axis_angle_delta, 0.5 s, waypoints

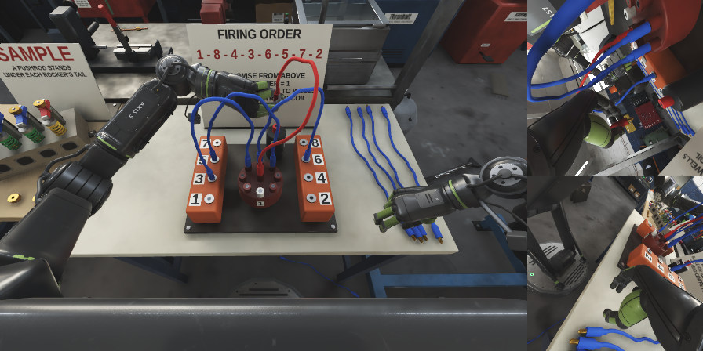R 279 -321 911, 1 -1 -100, 0 100 -1, 40, tips 15 19 124, 24 74 125, 6 74 125, -10 40 66, -21 39 59. L 524 -30 1093, 49 -84 -22, 86 50 -1, 8, tips 15 -32 124, 24 -55 125, 7 -55 125, -10 -42 57, -22 -42 51. Base. Head 0 57. Camera 93 -2 1428, 54 0 -84, 0 -100 0

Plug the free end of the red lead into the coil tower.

right position: -0.1 0.1 0.0; gripper: 4.1; thumb: 0.0 0.0 0.0; index: 0.0 0.1 0.0; middle: 0.0 0.0 0.0; ring: 0.0 0.0 0.0; little: 0.0 0.0 0.0
left position: -0.1 -0.1 -1.5; rotation: 0.07 0.23 0.97 0.1; gripper: 0.0; thumb: 0.7 -4.4 -2.6; index: -0.6 2.4 -1.3; middle: -0.3 2.2 -1.4; ring: 0.0 0.0 0.0; little: 0.1 0.1 0.1
base: 0.1 0.0 0.0
head: -0.3 0.0
